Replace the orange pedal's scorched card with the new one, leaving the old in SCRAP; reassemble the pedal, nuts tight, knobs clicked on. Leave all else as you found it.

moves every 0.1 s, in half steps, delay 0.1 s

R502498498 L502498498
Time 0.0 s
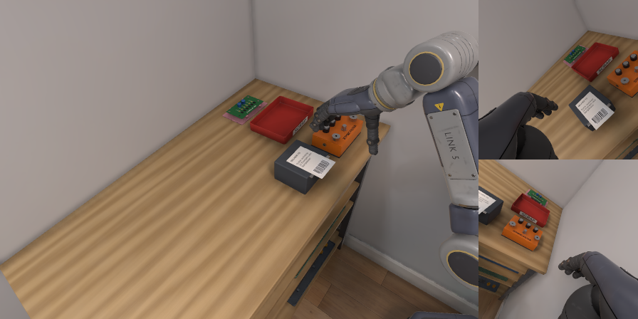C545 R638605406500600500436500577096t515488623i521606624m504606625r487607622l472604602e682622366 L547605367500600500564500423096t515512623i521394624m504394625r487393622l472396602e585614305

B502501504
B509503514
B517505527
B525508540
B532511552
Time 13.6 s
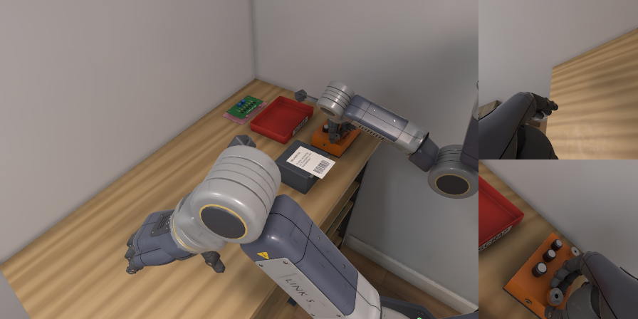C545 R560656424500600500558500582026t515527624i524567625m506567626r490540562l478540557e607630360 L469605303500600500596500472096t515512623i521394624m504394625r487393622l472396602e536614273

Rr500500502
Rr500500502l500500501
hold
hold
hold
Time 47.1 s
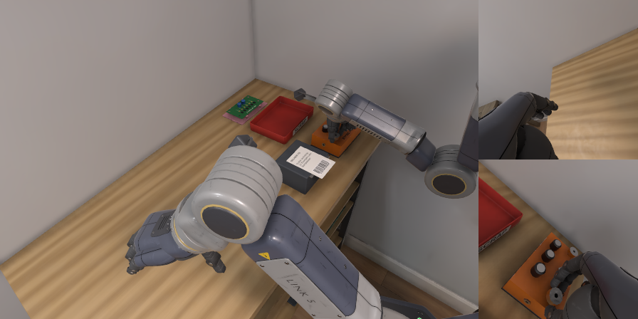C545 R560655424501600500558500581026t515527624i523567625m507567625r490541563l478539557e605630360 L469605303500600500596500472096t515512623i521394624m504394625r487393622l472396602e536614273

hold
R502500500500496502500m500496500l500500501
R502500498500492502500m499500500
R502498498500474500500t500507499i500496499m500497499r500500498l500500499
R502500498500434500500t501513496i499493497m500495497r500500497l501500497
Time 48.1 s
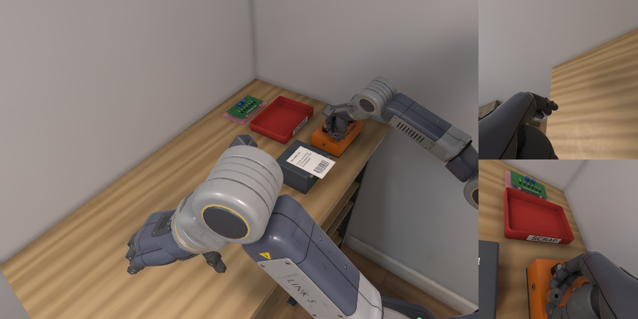C545 R560655424501600499468501595017t516531623i525563625m507563624r490540561l479540555e621628347 L470605303500600500596500472096t515512623i521394624m504394625r487393622l472396602e536614273

R502498498500412500500
R502498500500412502500r500501497l500501498
R502498500500408502500
R502498498500400502500
R502498498500392500500r499501499l500501499
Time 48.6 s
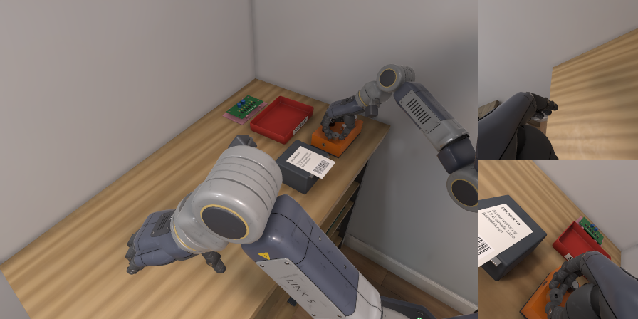C545 R560655424501600500408501539017t516531623i525563625m507563625r490541557l479541552e615629349 L469605303500600500596500472096t515512623i521394624m504394625r487393622l472396602e536614273

R500498500500388500500
R500498500500402502500
R502496498500444500500r500501499
hold
R502498498500498500500
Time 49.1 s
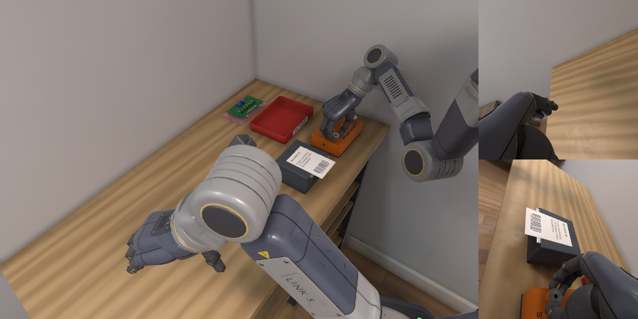C545 R560655425500600500407500464017t517531624i525562625m507562624r490542556l478542551e597628368 L469605303500600500596500472096t515512623i521394624m504394625r487393622l472396602e536614273

hold
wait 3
R504496496
hold
hold
hold
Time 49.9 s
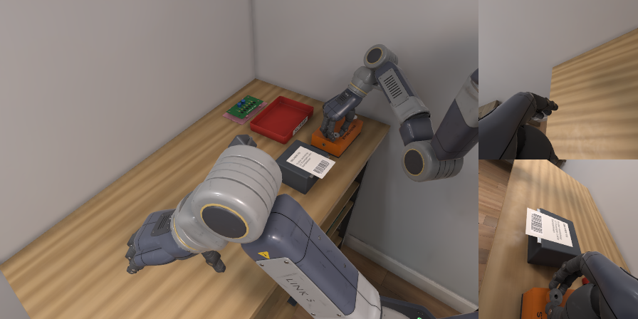C545 R560655425500600500407500464017t516531624i525562625m506562625r490543556l478542551e597628368 L469605303500600500596500472096t515512623i521394624m504394625r487393622l472396602e536614273

R502496496500506500500t500510498i498494499m500496499
R502496496500518500500t500502500i500499500m500499500
R502496496500554498500t500499500i500501500m500501500
R502498496500590498500t501498499i500502499m500502499
R504498496502606500500i500503499m500502499
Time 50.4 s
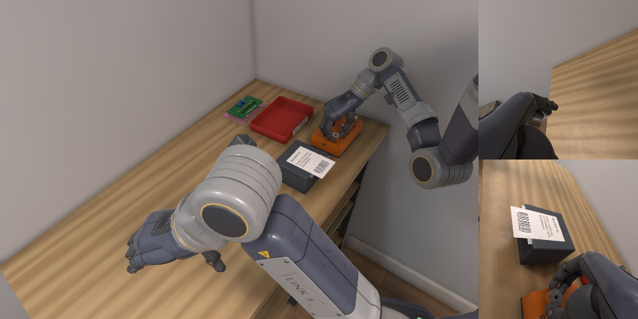C545 R560655424501600499400501492020t515529624i525563625m507564625r490543556l478542551e600629363 L469605303500600500596500472096t515512623i521394624m504394625r487393622l472396602e536614273

R504498498502606500500i500502500
R502498500502600502500
R500498500502594502500
R500500498502590500500m500498500e532490478
R500500498500588500500m500498500
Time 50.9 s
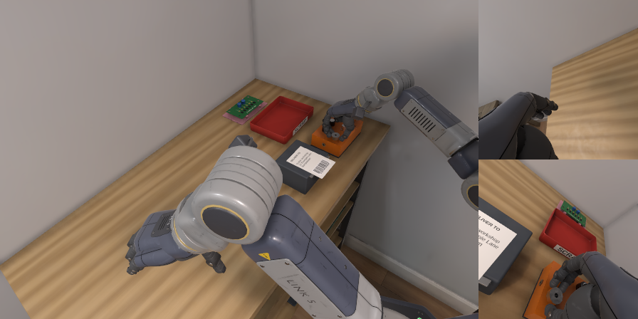C545 R561655424501600499435501576023t516528623i525566625m507567625r490543556l478542551e620628346 L470605303500600500596500472096t515512623i521394624m504394625r487393622l472396602e536614273

R500498500500590500500m500497500
R500498498502594500500m500497499
R502498500502602500500
R502498500500608500500
R500498500500608498500m499497499
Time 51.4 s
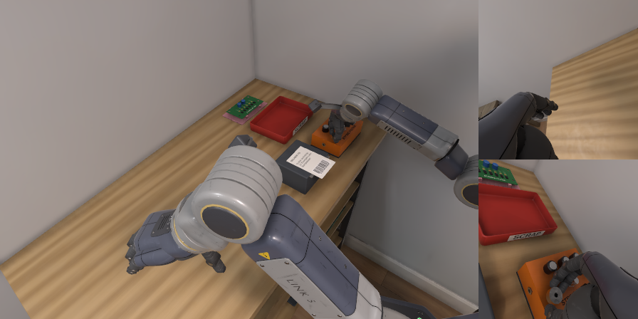C545 R560655424500600499519501598023t516528623i525566625m507566625r490543556l478542551e617629351 L469605303500600500596500472096t515512623i521394624m504394625r487393622l472396602e536614273

R500498500502574498500
hold
R504498498
R504498498498500500500
Rm501499500
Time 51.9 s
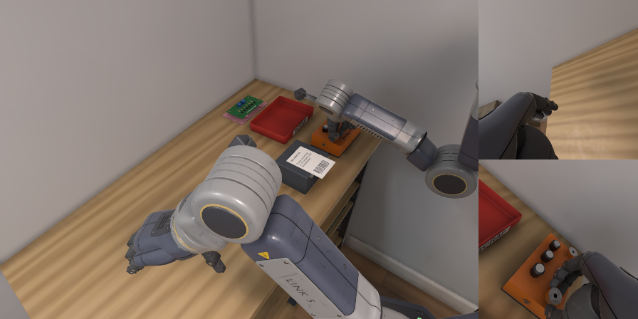C545 R560655424501600500558500581022t516528623i525566625m506564624r490543556l478542551e606630360 L470605303500600500596500472096t515512623i521394624m504394625r487393622l472396602e536614273

Rt499499501i499498500r500498507l501498506
Rt499501501i499497500m500498501r500498510l501497508
R500500500500498502500t499502501i499499500m500501501
R500500500500494502500t499504500i500501500l500500503
R502500498500486500500t500502499i500498499m500498499
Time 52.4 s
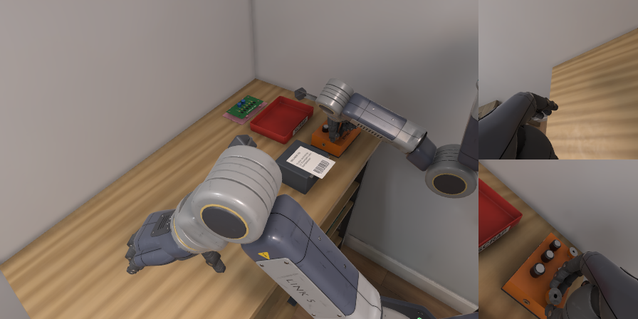C545 R560655424500600500558500582021t515529624i524565625m506564626r490540565l479539559e606630360 L469605303500600500596500472096t515512623i521394624m504394625r487393622l472396602e536614273

R502500498500454500500t501508498i499494499m500494498r500500498l500501498
R502500498500416500500t501510497i499493498m499493497r500500497l501500497
R504498498500396502500r500500497l501500497
R502498498500394502500t501511497i499493498m500494498r500500497l501501498
R502498498500400502500t500513496i499492498m500494498r500500497l501501498
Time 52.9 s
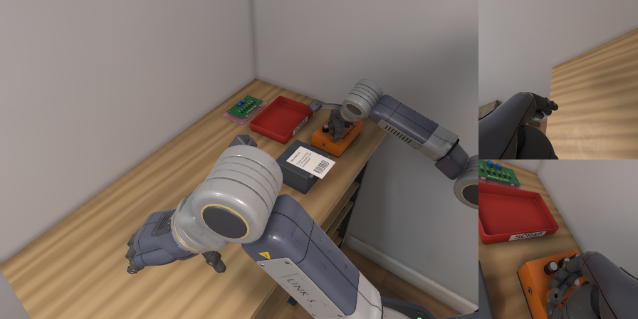C545 R560655424500600499496501600017t516531623i524564625m506563625r490541563l479539556e617629351 L470605303500600500596500472096t515512623i521394624m504394625r487393622l472396602e536614273

R502498498500406502500r500500497l500500498
R502498498500410502500m500493497r500500497l500500498
R502498498500412502500l500500498
R502498498500412502500r500501497l500501498
R502498498500404500500
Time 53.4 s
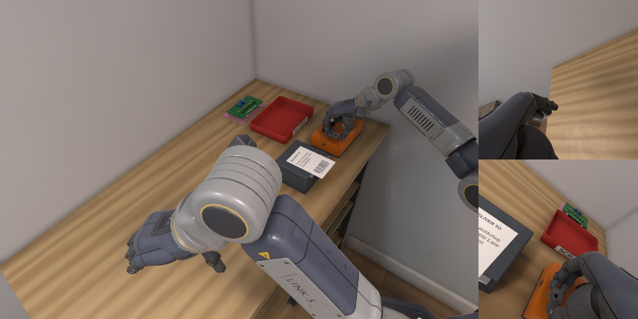C545 R561655424501600499421501562017t515532623i524564625m506563625r490541559l479540553e618628346 L469605303500600500596500472096t515512623i521394624m504394625r487393622l472396602e536614273

R502498498500394500500
R502498498500390502500r500501499l500501499
R502498498500390502500
R502496498500422500500
R502496498500468500500
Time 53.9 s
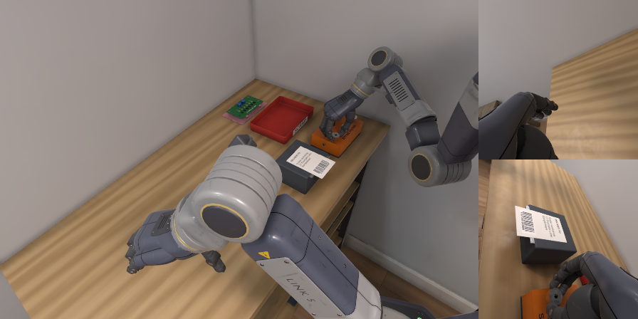C545 R560655425500600500404500471017t515531623i524563625m506562625r490542556l478542551e600629365 L469605303500600500596500472096t515512623i521394624m504394625r487393622l472396602e536614273

hold
R502496496500500500500
Rt500512497m500495498r499501499
R502498496500504500500t500505499i500497499m500498499r500501500
R502498496500510500500t501500500i500501500m500501500r500499500
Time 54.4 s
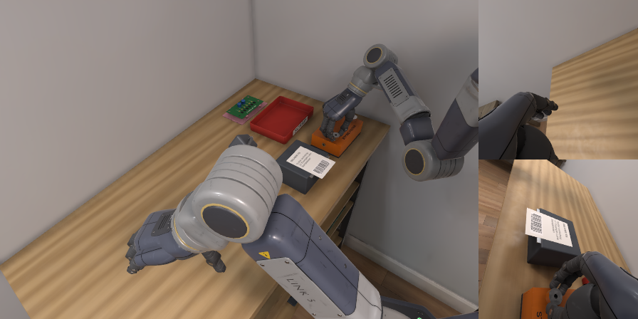C545 R560655425500600500407500464017t515531624i524563625m506562625r490543556l478542551e598628368 L470605303500600500596500472096t515512623i521394624m504394625r487393622l472396602e536614273

R502498496500542500500t500499500i500502500m500502500r500499500
R502498496500582500500t500498500i500503500m500502500
R504498496502604498500i500502500
R504498498502608500500
R502498498502602502500
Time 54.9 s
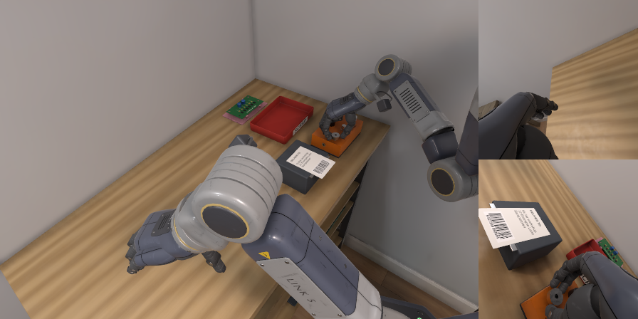C545 R561655424501600499404502526023t515528624i524566625m506566625r490542556l478542551e607630356 L470605303500600500596500472096t515512623i521394624m504394625r487393622l472396602e536614273

R500498498502594500500
R500498498502590500500m500499499
R500500498502588500500
R500500498500588500500m500498499
R500498500500594500500
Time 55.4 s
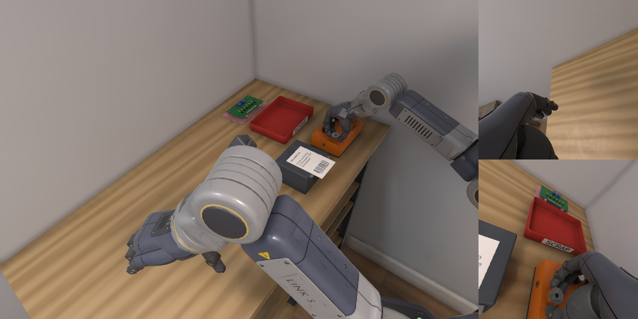C545 R560655424501600499458501591024t515528624i524567625m506566625r490542556l478542551e622627346 L469605303500600500596500472096t515512623i521394624m504394625r487393622l472396602e536614273

R502498500502602500500
R502498500502606500500m500498500
R500498500502608500500
R500498500500586500500m500498500
R502498500500542498500m500498499
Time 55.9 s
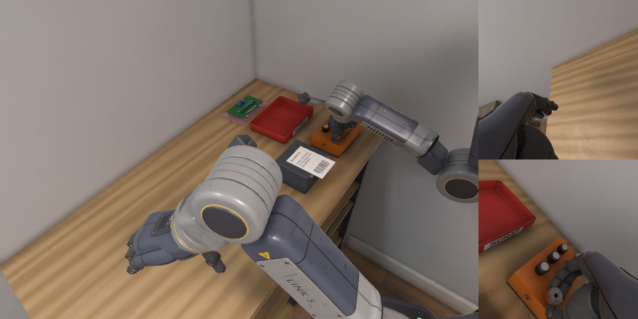C545 R560655424500600500549500587023t515528624i524567625m506565625r490542556l478542551e610630357 L469605303500600500596500472096t515512623i521394624m504394625r487393622l472396602e536614273

hold
hold
R502498498
Rm500501501r500499510l501497508
Rt501504499i500498499m500499500r500499509
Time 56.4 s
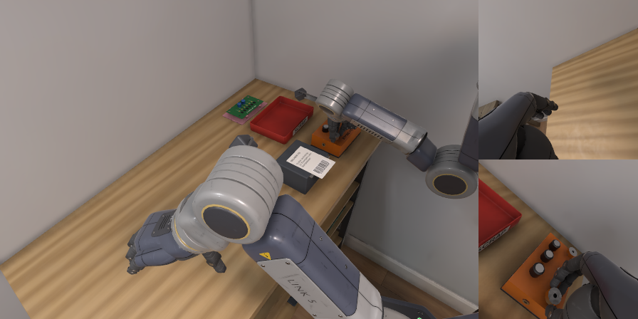C545 R560655424501600500558500581023t515528624i524567625m506564624r490541557l478542551e606630360 L470605303500600500596500472096t515512623i521394624m504394625r487393622l472396602e536614273

R500500500500496502500t501509498i499496499m500497499r500500504l501499503
R502498500500490502500t501511497i499495499m500495498r500500497l501501498
R502498500500466500500t501505499i499498500m500498499r500500497
R502500500498428500500t501506499i500498500m500497500r500500497l500500498
R502498498498402502500t500506499r500500497l500500498
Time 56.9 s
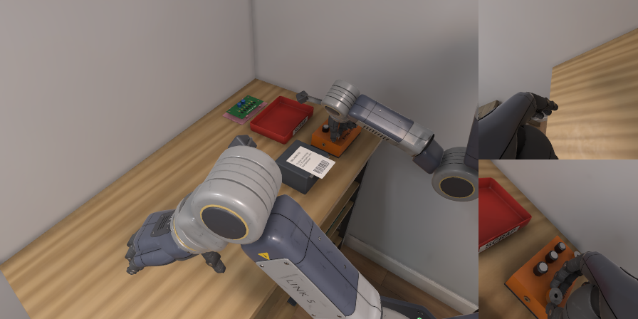C545 R560655424501600499541500591019t515531623i523565625m506564624r490541561l479540556e609630358 L469605303500600500596500472096t515512623i521394624m504394625r487393622l472396602e536614273

R504498498500396502500i500497499m500497499l500500498
R502500498502400502500t500508498i499495499m500496498r500501497l500501498
R502500498502406502500t500509497i499494498m500495498l500501498
R502498498500408500500
R500498498500408500500r499501499l500501499
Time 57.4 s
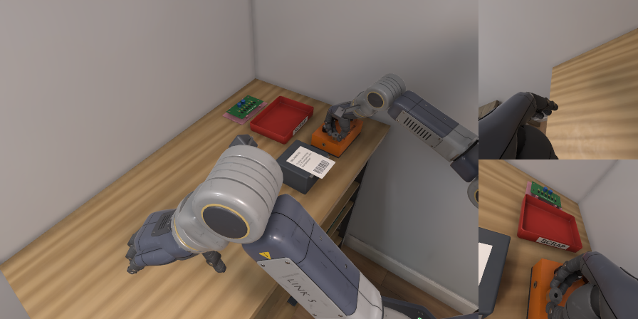C545 R561655424500600499451501587017t516532623i523565625m506563624r490541557l479541552e622627346 L470605303500600500596500472096t515512623i521394624m504394625r487393622l472396602e536614273

R500498498500410502500l500501499
R502498498500404502500t500509498r500501499
R500498498500396502500
R500498498500392502500
R500498498500392500500
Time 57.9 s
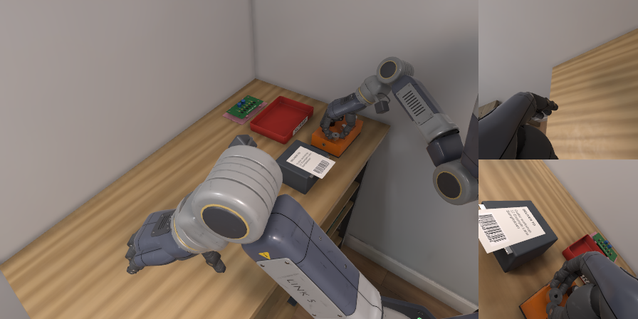C545 R561655424500600500401500515018t515531624i523564624m506563624r490542556l478542551e609630354 L469605303500600500596500472096t515512623i521394624m504394625r487393622l472396602e536614273

R502496498500418500500
R502492498500458500500
R502490496500484500500t501511497i500495499
R502488496500494500500
R502492498500496500500
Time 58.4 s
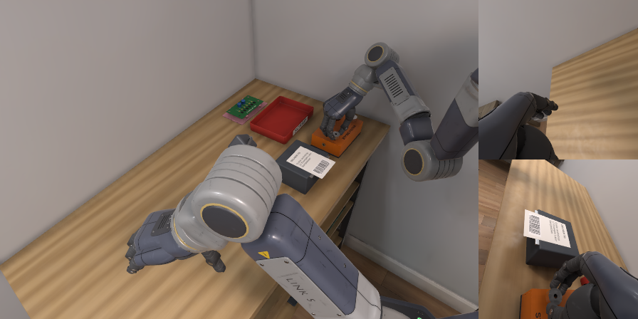C545 R560654425500600500406500465017t515531624i523564624m506563624r490542556l478542551e597628368 L469605303500600500596500472096t515512623i521394624m504394625r487393622l472396602e536614273

hold
hold
hold
R502496498
R502488498
R496480496500502500500t501509497i499496499
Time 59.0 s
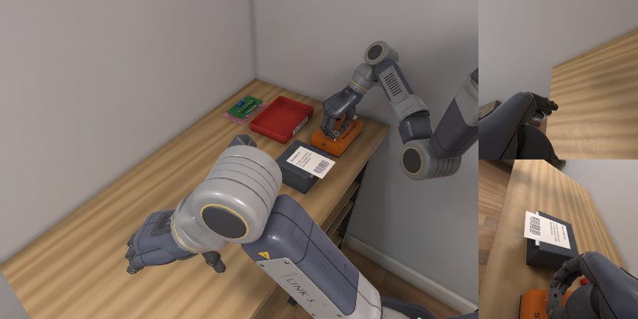C545 R560653424500600499407500464017t515531624i524564625m507563624r490542556l478542551e597628369 L469605303500600500596500472096t515512623i521394624m504394625r487393622l472396602e536614273

R471470491500514500500
R442464483500526500500t501508498m500496499
R419474477500532500500
R406488473500534500500
R400498471502536500500
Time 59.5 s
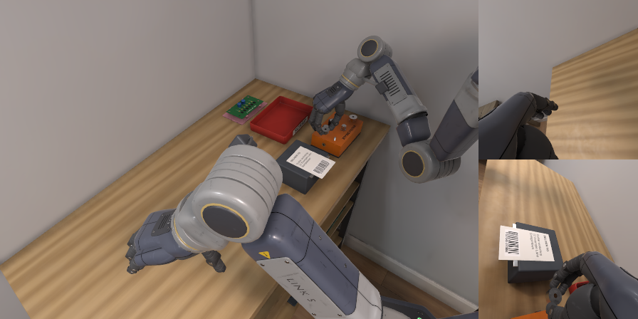C545 R549646422500600499402500479018t515531624i524564625m507563625r490542556l478542551e596628367 L470605303500600500596500472096t515512623i521394624m504394625r487393622l472396602e536614273

R400502471502538500500
R400502473500538502500
R400502473500538502500
R400504473502538500500
R398504473502538500500
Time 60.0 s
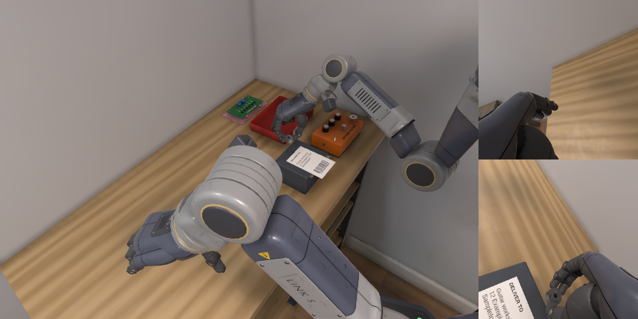C545 R521646415501600499401501514018t515531624i524564625m507563625r490542556l478542551e594628364 L469605303500600500596500472096t515512623i521394624m504394625r487393622l472396602e536614273

R398506472502536502500
R402510473502536502500
R411530476502536500500
R423552479500536500500
R448570486500534502500
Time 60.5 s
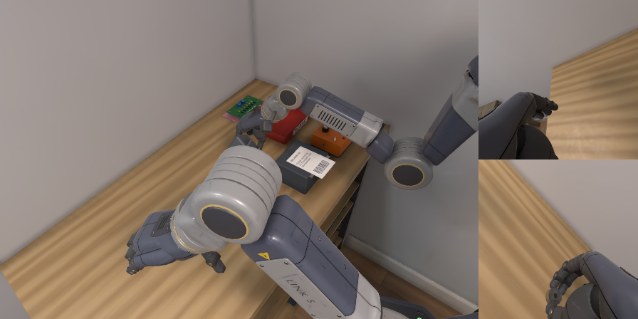C545 R494650408501600500412501547018t515531624i524564625m507563625r490542556l478542551e582625364 L469605303500600500596500472096t515512623i521394624m504394625r487393622l472396602e536614273

R475578493502530502500
R494564499502520500500
R502544500
R502526500
R504518500
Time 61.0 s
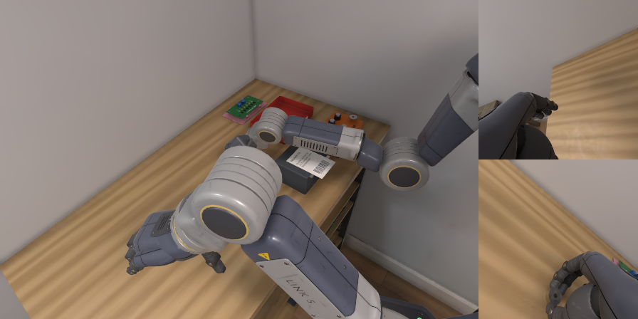C545 R486666406501600500424501565018t515531624i524564625m507563625r490542556l478542551e579624362 L469605303500600500596500472096t515512623i521394624m504394625r487393622l472396602e536614273

hold
hold
R502502500t500506498i500497499m499497499
R502500500t500502500i500499500m500499500
R502492500t500499500i500501500m500501500
R502484500t500498500i500502500m501502500
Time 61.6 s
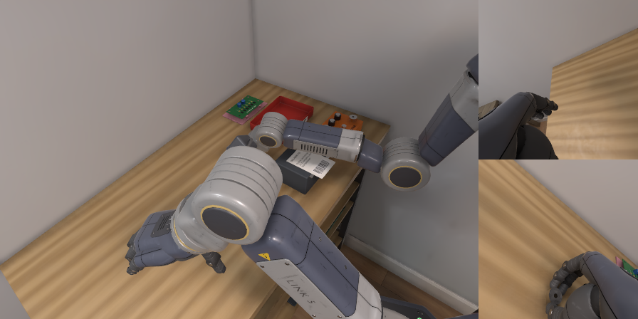C545 R486669406500600500424500565018t515531624i524564625m506563625r490542556l478542551e580624362 L469605303500600500596500472096t515512623i521394624m504394625r487393622l472396602e536614273

R502472500t500497500i500504500m500503500
R502460500500502500500t500497500m500503500
R508448501500514500500t500497500i500501500m500504500r500500503l500499503
R515438506500526500500t500497500i500501500r500499504
R532438512500532500500r500497504l501498506
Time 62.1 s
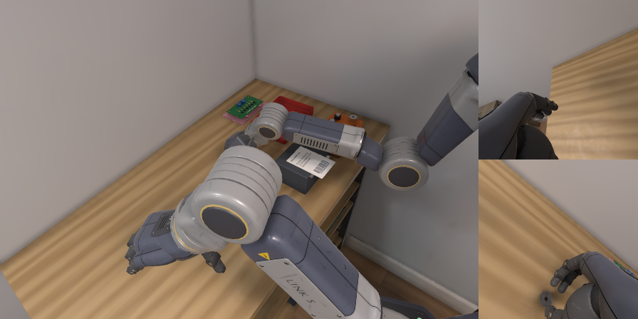C545 R486661406501600500427500568026t515527624i524568625m507568625r490542557l478541552e579623362 L469605303500600500596500472096t515512623i521394624m504394625r487393622l472396602e536614273

R551446520500534500500r500499505
R565464527500534500500r500499504l500500503
R574480532500534500500r500501503l500500502
R576490533500536500500r500500502
R576496533500536498500r500500502
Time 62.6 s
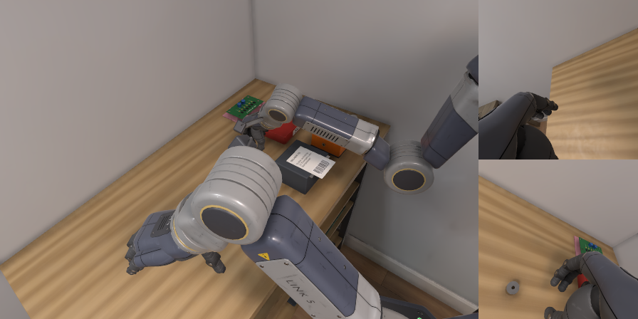C545 R500649412500600500452500588029t515525624i524569625m507569625r490540564l478540558e582625360 L469605303500600500596500472096t515512623i521394624m504394625r487393622l472396602e536614273

R576498531500536498500l500500501
R578498533500536500500
R578498533500536500500
R578500533500538498500
R576500531500538498500
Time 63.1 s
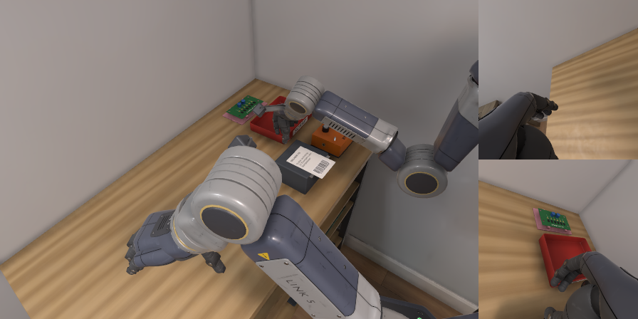C545 R521648421499600500485500599030t515525624i524569625m507569625r490540566l478539559e590627359 L469605303500600500596500472096t515512623i521394624m504394625r487393622l472396602e536614273

R576498531500538500500
R576498531500536500500
R576498531500536498500
R576498533500538498500
R576498533502538500500
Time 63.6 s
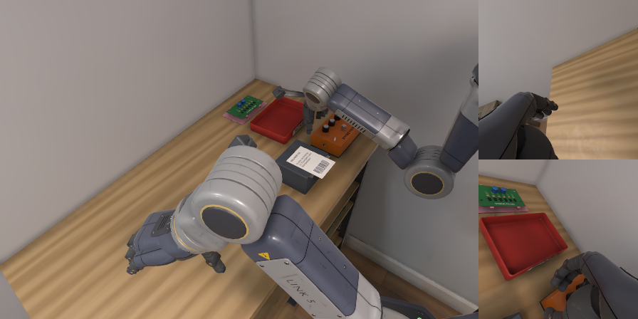C545 R542648430500600499521501598030t515525624i524569625m507569625r490540566l478539559e594628359 L469605303500600500596500472096t515512623i521394624m504394625r487393622l472396602e536614273

R576498531502536500500
R578498531500534500500
R578498531500534500500
R576498531500534498500
R572498530500534498500
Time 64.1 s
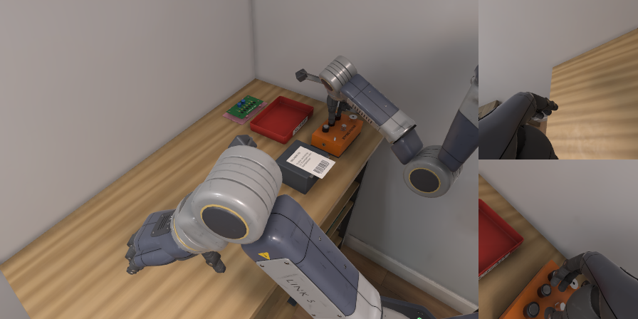C545 R563648439500600500553500585030t515525624i524569625m507569625r490540566l478539559e595628360 L469605303500600500596500472096t515512623i521394624m504394625r487393622l472396602e536614273

R566498529500534500500
R553498522500534500500
R538498514502532500500
R519498506502518500500
R506498501500506500500
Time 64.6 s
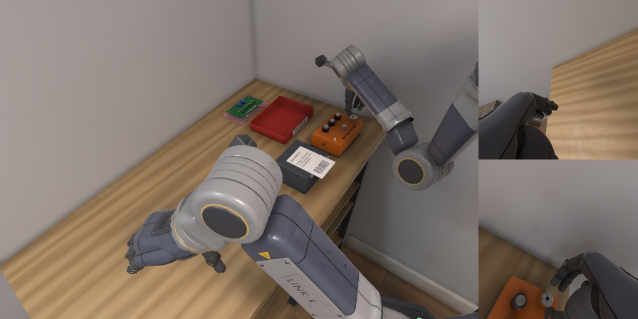C545 R579648446500600500577500564030t515525624i524569625m507569625r490540566l478539559e590627364 L469605303500600500596500472096t515512623i521394624m504394625r487393622l472396602e536614273

hold
hold
R502504498500508500500
R500510498500516500500
R500512496500520500500
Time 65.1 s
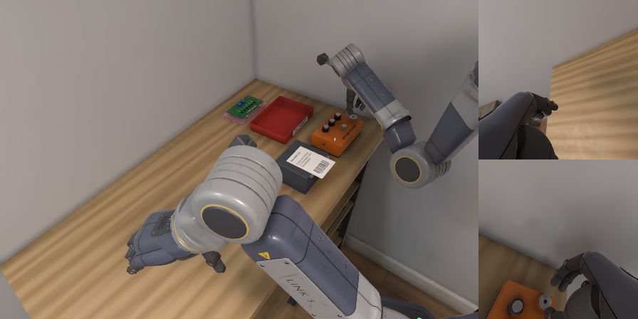C545 R579648447500600500580500560030t515525624i524569625m507569625r490540566l478539559e589627364 L470605303500600500596500472096t515512623i521394624m504394625r487393622l472396602e536614273

R500512496502522500500
R500512498502520500500
R500512498500518500500
R502516498500512500500
R502520498
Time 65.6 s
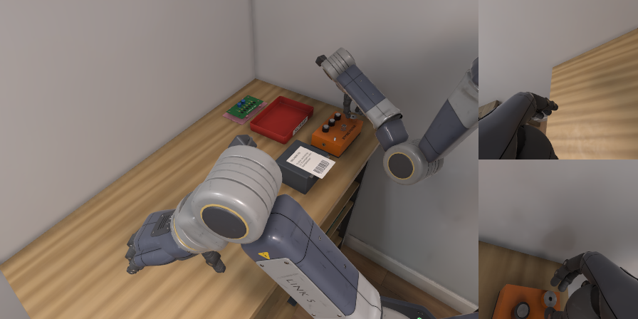C545 R579652446500600500590500544030t515525624i524569625m507569625r490540566l478539559e585626366 L469605303500600500596500472096t515512623i521394624m504394625r487393622l472396602e536614273

R502518498
R502512498
hold
hold
hold
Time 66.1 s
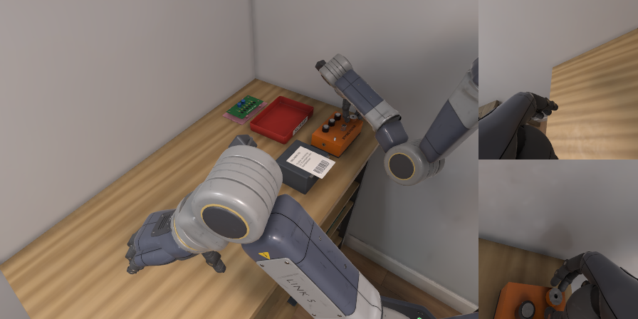C545 R579656446500600500591500542030t515525624i524569625m507569625r490540566l478539559e586626365 L469605303500600500596500472096t515512623i521394624m504394625r487393622l472396602e536614273

Rt500504500i500496500m500495500
R500498498500498500500
R502500498500492500500i500496500m500495500
R502502498500486500500t500503500i500496500m500497500
R502500498500478500500t500503500m500501500
R500500498500470500500t500502500i499500500m499498500
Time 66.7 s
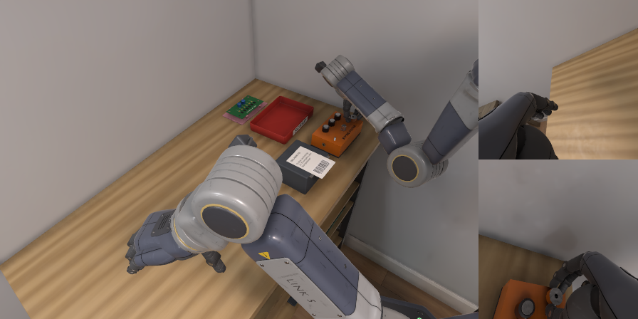C545 R579656446500600500587500549020t515529624i524564625m507564625r490540566l478539559e588627365 L470605303500600500596500472096t515512623i521394624m504394625r487393622l472396602e536614273

R500500498500466500500t501507498i499497499m499495498r500500498l501500498
R502498498500466500500t501509497i499496498m500493497r500500497
R502498498500466500500t500510497i499495498l501500497
R502498498500468500500m500494498r500500497
R502498498500480500500t499511497i499494499m500493498r500500497l500500498
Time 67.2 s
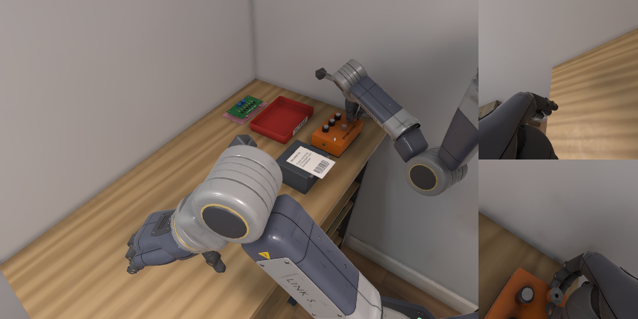C545 R579656446501600500568500574018t516531624i523563625m507563625r490540563l479540557e596629360 L470605303500600500596500472096t515512623i521394624m504394625r487393622l472396602e536614273

Rr500500497l500500498
Rr500500497l500500498
hold
R502498498500498502500t498510497r500501497l500501498
R502496498500488502500
